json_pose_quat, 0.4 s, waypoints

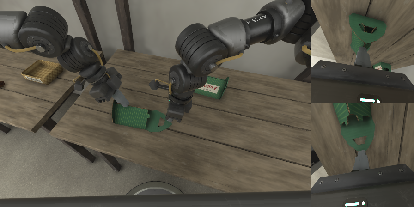R 394 -64 46, 3 12 -99, 97 -24 0, 0. L 434 102 90, -11 -47 -88, 97 -24 0, 0. Base. Head -1 53. Camera 124 -1 496, 60 -1 -80, -2 -100 0
{"right": {"position": [0.394, -0.064, 0.046], "rotation": [0.037, -0.786, -0.615, -0.047], "gripper": 0.000}, "left": {"position": [0.434, 0.102, 0.090], "rotation": [0.154, 0.762, 0.599, -0.195], "gripper": 0.000}, "base": [0.000, 0.000, 0.000], "head": [-0.022, 0.926]}

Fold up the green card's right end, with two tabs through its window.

{"right": {"position": [0.389, -0.090, 0.023], "rotation": [0.000, -0.786, -0.619, 0.000]}, "left": {"position": [0.434, 0.102, 0.088], "rotation": [0.153, 0.762, 0.599, -0.192], "gripper": 0.001}}
